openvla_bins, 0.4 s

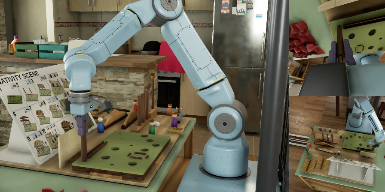R -184 102 1004, -1 98 21, 30 -19 93, 16. Base. Camera 446, 0 -98 -21

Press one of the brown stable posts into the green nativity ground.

128 130 129 127 128 127 91 128 128 128
